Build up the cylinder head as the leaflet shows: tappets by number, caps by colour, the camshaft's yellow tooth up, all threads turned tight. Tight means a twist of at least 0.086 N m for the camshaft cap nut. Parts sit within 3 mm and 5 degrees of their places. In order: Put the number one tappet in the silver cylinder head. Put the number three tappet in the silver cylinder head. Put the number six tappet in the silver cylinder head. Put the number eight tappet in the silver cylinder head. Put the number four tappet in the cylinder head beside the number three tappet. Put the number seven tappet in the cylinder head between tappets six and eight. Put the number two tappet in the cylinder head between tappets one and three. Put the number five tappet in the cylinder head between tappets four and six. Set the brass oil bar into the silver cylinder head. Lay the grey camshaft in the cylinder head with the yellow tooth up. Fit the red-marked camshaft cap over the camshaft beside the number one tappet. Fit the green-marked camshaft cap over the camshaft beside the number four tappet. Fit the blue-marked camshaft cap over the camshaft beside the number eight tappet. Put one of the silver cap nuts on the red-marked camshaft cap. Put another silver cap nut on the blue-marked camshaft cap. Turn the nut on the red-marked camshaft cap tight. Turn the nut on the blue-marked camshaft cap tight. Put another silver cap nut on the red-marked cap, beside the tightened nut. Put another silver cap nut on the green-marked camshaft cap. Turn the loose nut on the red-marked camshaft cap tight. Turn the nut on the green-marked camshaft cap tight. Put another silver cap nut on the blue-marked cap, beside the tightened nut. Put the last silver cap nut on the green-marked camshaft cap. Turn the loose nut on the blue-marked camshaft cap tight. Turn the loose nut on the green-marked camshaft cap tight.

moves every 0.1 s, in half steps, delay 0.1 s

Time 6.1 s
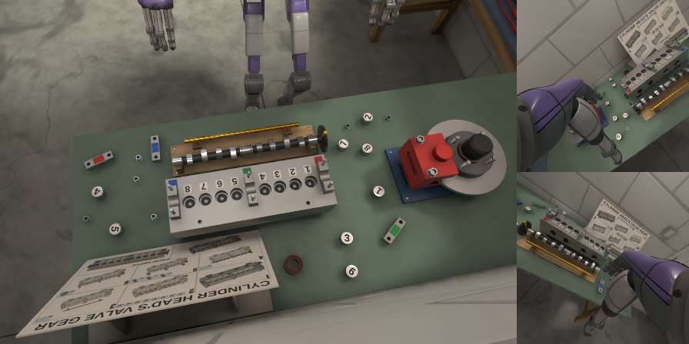C569 R453652393500600500509500400096t515488623i521606624m504606625r487607622e405630471 L557628391500600500491500600096t515512623i521394624m504394625r487393622e617615441

hold
R500496500 L500496500
R500484502e501480506 L500484502e495504485
R500468502e502462510 L500468502e491500475
R500454502498500500500e504446511 L498454502498500500500e486488474
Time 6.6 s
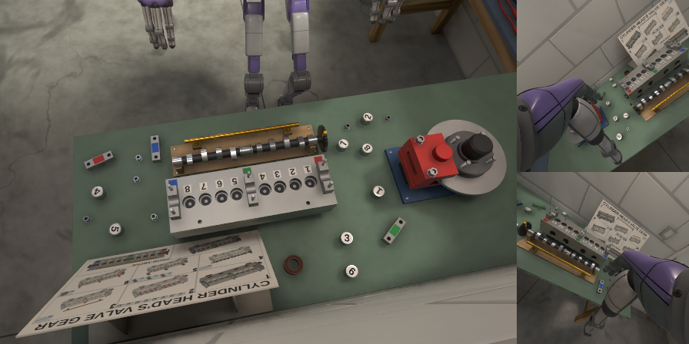C569 R452650393500600500509500400096t515488623i521606624m504606625r487607622e405628472 L557626391500600500491500600096t515512623i521394624m504394625r487393622e617615440

R500446500e506440511 L500446502e484478481
R498446500e506440511 L500446502e485472487
R500450500e504444509 L500450500e488470490
R500458500e504448507 L498456500e491468494
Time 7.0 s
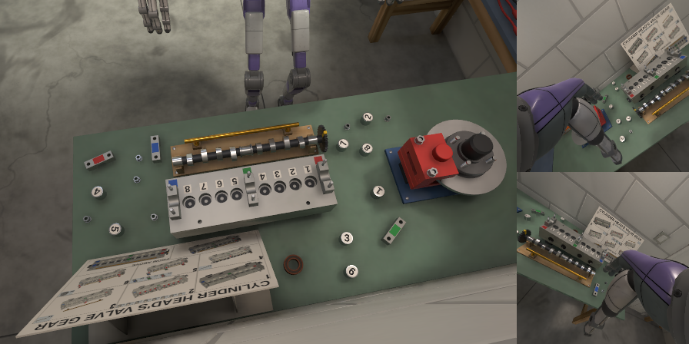C569 R452639393500600499509499400096t515488623i521606624m504606625r487607622e406616474 L557615391500600499491501600096t515512623i521394624m504394625r487393622e614611436

R500456500e504448507 L498458500e491468496
R500456500e502448510 L500458500e491468498
R500458502e502450510 L502458500e493470497
R500458500e502446510 L500456502e492466500
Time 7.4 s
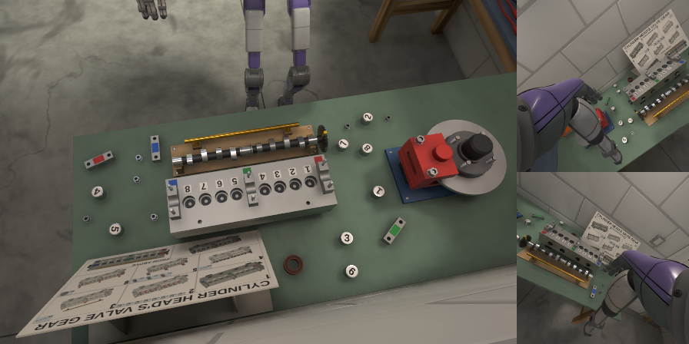C569 R452629393500600499509499400096t515488623i521606624m504606625r487607622e407605476 L557606391500600499490501600096t515512623i521394624m504394625r487393622e612604435

R500458500e504444509 L498458500e492464502
R500458500e504442509 L500460500e495464503
R500466500e504444509 L502466498e497468505
R499478496e502448508 L501478496e499472506
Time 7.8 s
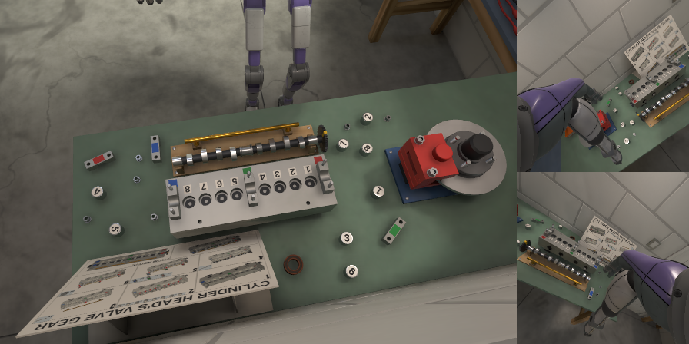C569 R452621394500600499510499400096t515488623i521606624m504606625r487607622e408593477 L557597392500600499491501600096t515512623i521394624m504394625r487393622e610597435

R501492496e502466502 L501492494502500500500
R501502496502500500500 L501504494
hold
hold
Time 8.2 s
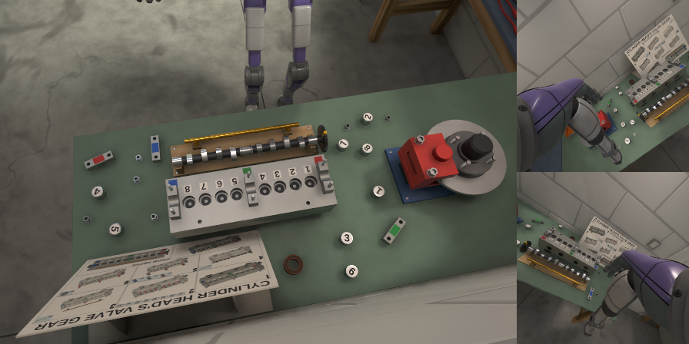C569 R453620393500600501510501400096t515488623i521606624m504606625r487607622e408586478 L557597390500600501491499600096t515512623i521394624m504394625r487393622e610594436

L499494504
hold
B503498501
B511495502
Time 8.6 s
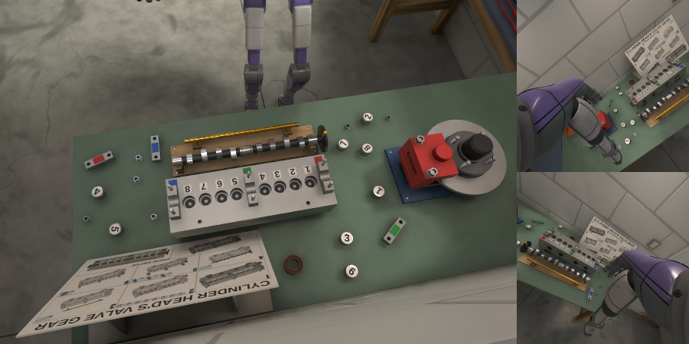C569 R453619393500600500510500400096t515488623i521606624m504606625r487607622e408586478 L557596391500600500491500600096t515512623i521394624m504394625r487393622e610594436

B523490504
B533485506
B543480509
B551477511
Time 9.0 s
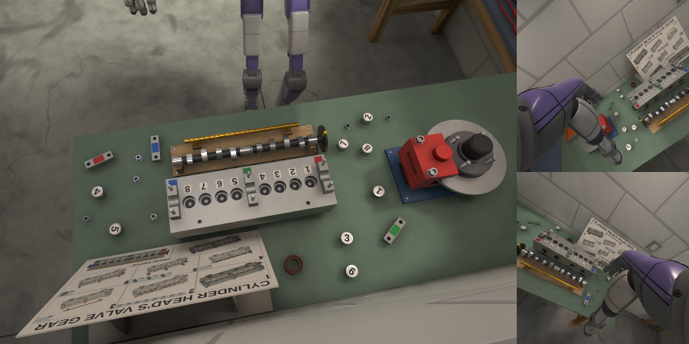C569 R451619382500600500511500401096t515488623i521606624m504606625r487607622e406586468 L555596381500600500489500599096t515512623i521394624m504394625r487393622e608594429

R498500498 B557475511
B560473512
B562472512
B563471513
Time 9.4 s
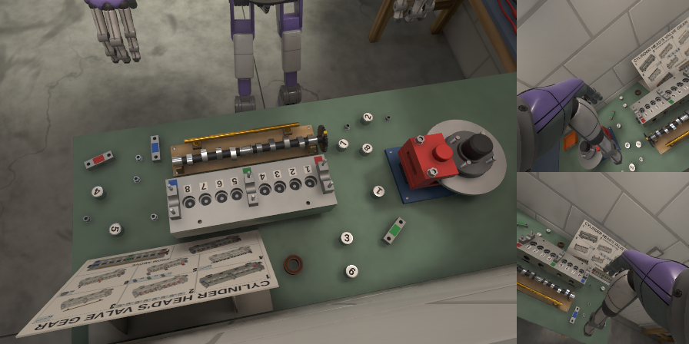C569 R447619354500600500514500401096t515488623i521606624m504606625r487607622e399586441 L551596357500600500486500599096t515512623i521394624m504394625r487393622e603594408

B561472512
B558474512
B552477510
B544480509
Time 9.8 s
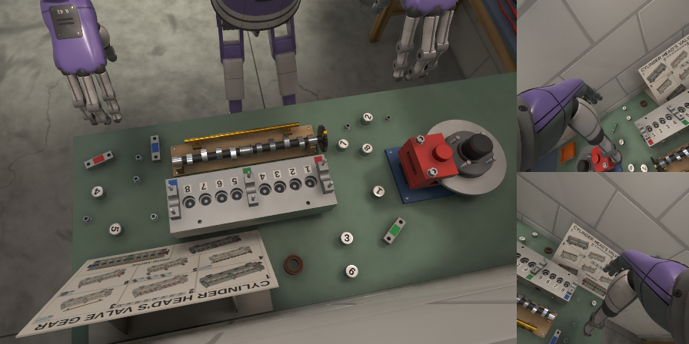C569 R443620325500600501518500402096t515488623i521606624m504606625r487607622e393586410 L547596332500600500482500598096t515512623i521394624m504394625r487393622e597594384

B535484507
B525489505
B514494503
hold
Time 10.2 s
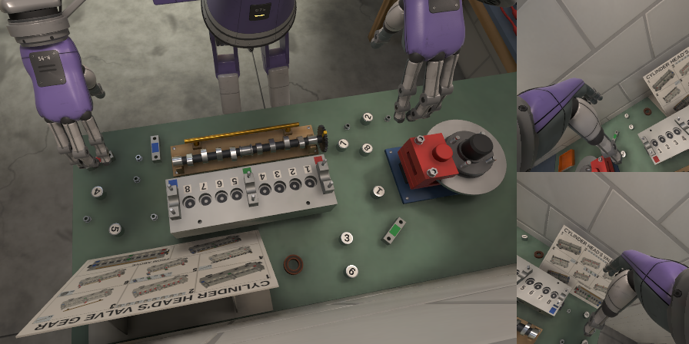C569 R441620310500600501519501402096t515488623i521606624m504606625r487607622e389586392 L546596318500600501481499598096t515512623i521394624m504394625r487393622e595594370

hold
hold
hold
hold
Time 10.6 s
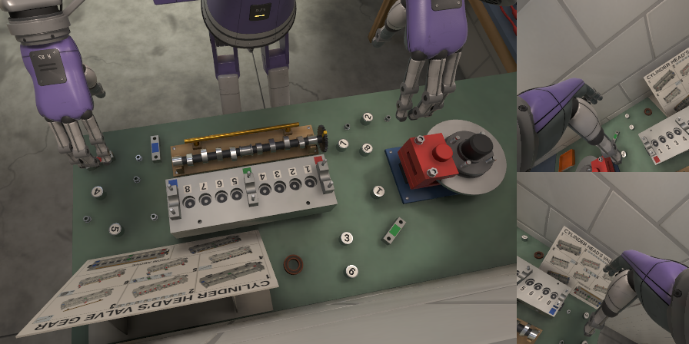C569 R442619311500600500520500402096t515488623i521606624m504606625r487607622e389586390 L546596319500600500481500598096t515512623i521394624m504394625r487393622e594594369

hold
hold
hold
hold
